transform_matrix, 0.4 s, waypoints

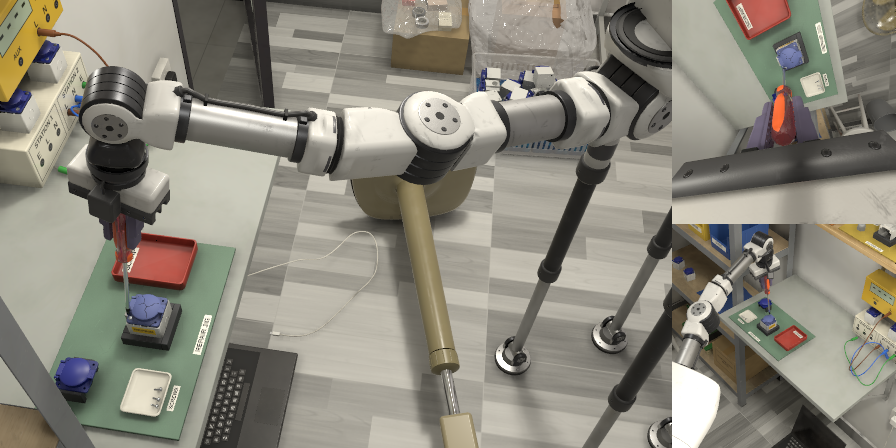R 970 2 261, 17 -2 -99, -79 59 -15, 22. Base. Camera 883 662 1066, -18 -59 -79, -96 29 0
matrix: -0.588 -0.791 0.169 0.970 -0.804 0.594 -0.022 0.002 -0.083 -0.149 -0.985 0.261; gripper: 0.022
base: 0.000 0.000 0.000

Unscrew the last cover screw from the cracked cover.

matrix: -0.986 -0.027 0.164 0.970 -0.030 0.999 -0.017 0.000 -0.163 -0.021 -0.986 0.260; gripper: 0.000
